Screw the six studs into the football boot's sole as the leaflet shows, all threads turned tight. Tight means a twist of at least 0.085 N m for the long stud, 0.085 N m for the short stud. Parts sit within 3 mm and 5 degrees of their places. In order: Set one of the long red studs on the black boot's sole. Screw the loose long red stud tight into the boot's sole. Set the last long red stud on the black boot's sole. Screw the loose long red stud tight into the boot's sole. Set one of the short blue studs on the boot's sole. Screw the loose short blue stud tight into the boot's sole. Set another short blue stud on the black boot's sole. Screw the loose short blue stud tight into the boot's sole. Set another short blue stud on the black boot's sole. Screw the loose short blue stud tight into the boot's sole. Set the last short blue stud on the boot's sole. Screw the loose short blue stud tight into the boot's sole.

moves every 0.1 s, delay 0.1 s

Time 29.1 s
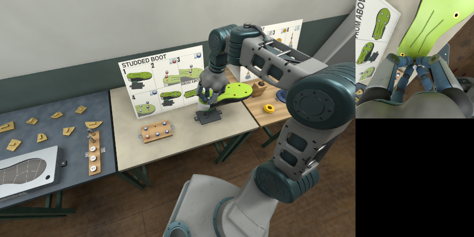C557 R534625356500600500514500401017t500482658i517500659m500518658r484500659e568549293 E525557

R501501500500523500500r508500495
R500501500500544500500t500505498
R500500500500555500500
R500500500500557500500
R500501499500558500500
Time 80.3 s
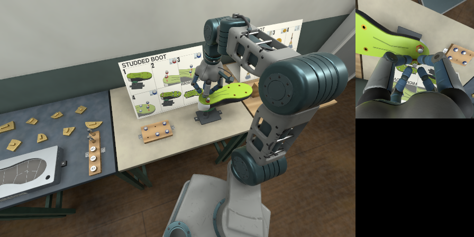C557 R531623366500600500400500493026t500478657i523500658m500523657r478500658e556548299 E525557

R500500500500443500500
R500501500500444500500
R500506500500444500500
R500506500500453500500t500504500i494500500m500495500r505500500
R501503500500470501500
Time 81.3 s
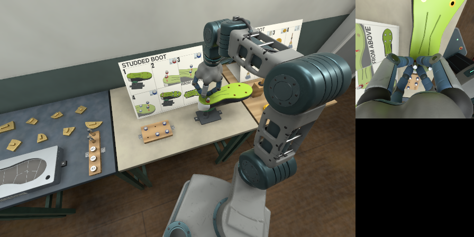C557 R531625366500600500471500404015t500483658i519500658m500518658r482500658e558549300 E525557

R500501500499504500500t500503498i490500496m500491496r510500496
R500500499499523500500t500504497i489500496m500489495r511500495
R500500500500543500500i491500497m500491497r510500496
R500500500500554500500i491500496r509500496
R500500500500557500500m500492496
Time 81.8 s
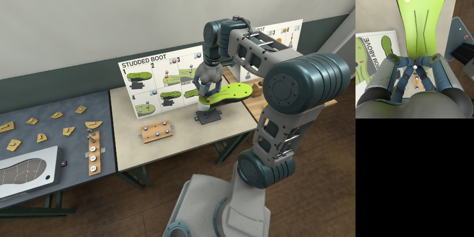C557 R531625366500600500435500424013t500484656i518500658m500517658r483500658e557548300 E525557

R500501500500557500500t500503499
R500501500500556500500m500491496
R499500500500556500500
R499500500500557500500
R500501500500557500500
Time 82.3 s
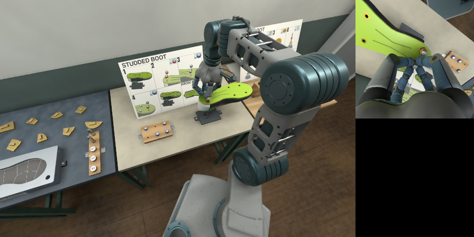C557 R531625366500600500401500515013t500484657i517500658m500516658r483500658e555547298 E525557

R500501500500556500500
R499500501500556500500
R499500501500557500500
R500501501500557500500
R500501500500556500500
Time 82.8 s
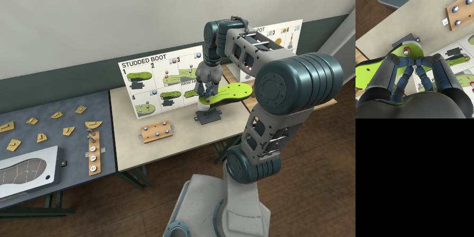C557 R531625366500600500462500592013t500484657i517500658m500516658r483500658e551547298 E525557

R500500501500556500500
R500500501500556500500
R500501501500557500500
R500501501501557500500
R500501501501556500500
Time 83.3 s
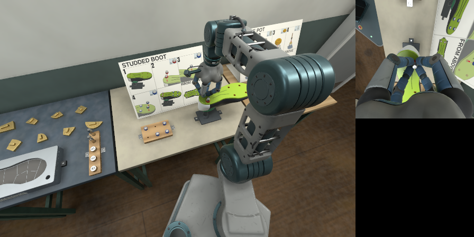C557 R531625366500600500558500581013t500484657i517500658m500516658r483500658e546546297 E525557

R500500501500556500500
R500500501500556500500
R500501501500557500500
R500501500501557500500
R500501501500554500500t500503499i494500498m500494497r507500497
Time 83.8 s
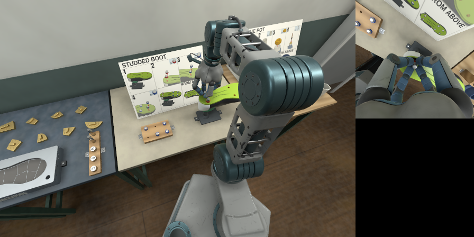C557 R531625366500600500600500493013t500484657i517500658m500516658r483500658e542546296 E525557

R500500501500538500500t500501500i498500499m500498499r502500499
R500500501500521499500t500499500i501500500m500501500r499500500
R500501500500509499500t500496500i503500500m500503500r497500500
R500501500500503500500t500495500i505500500m500505500r495500500
hold
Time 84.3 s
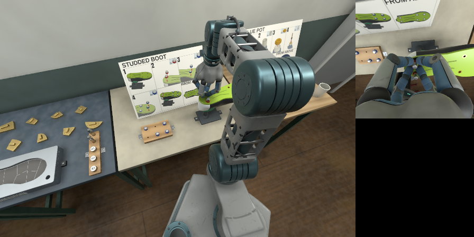C557 R531625366500600500585500447018t500482657i519500658m500519658r481500658e540546296 E525557

hold
Rt500499500
R500498500500488500500t500499500r500500499
R500494500500466500500
R500493500500450500500t500499500
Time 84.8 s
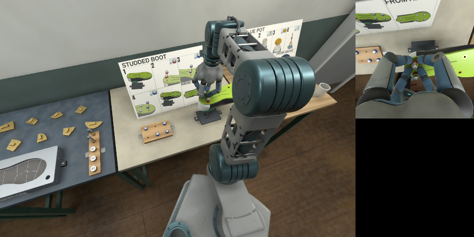C557 R531625366500600500590500457025t500478657i523500658m500522658r477500658e541546295 E525557

R501496500500444500500
R500499500500443500500
R500500500500443500500
R500500500500444500500
R500500500500444500500
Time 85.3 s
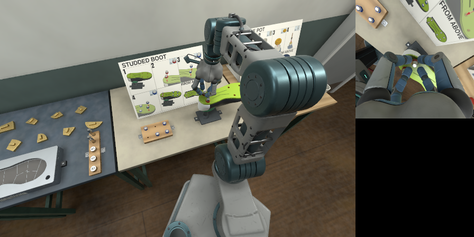C557 R531623366501600500579499562025t500478657i523500658m500522658r478500657e545546296 E525557

R500500500499444500500
R500500500499444500500
R501500500500444501500
R501500500500443501500
R501500500500443500500
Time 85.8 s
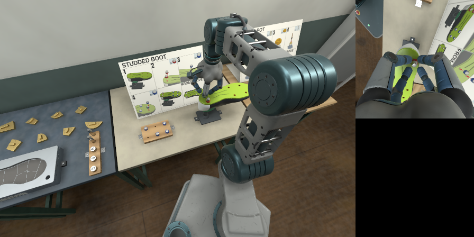C557 R531623366500600500499500600025t500478657i523500658m500522658r478500657e550547297 E525557

R500500500500444500500
R500500500500444500500
R500500499500444500500
R500500500500444500500
R500500500500444500500
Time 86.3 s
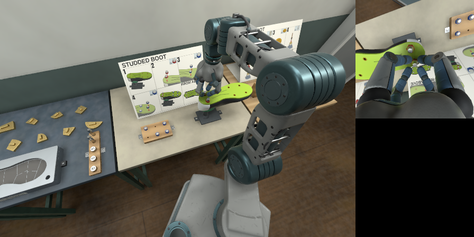C557 R531623366500600500414500552025t500478657i523500658m500522658r478500657e554547298 E525557

R500500500500444500500
R500500500500443500500
R500500500500443500500
R500500500500444500500
R500501500500444500500
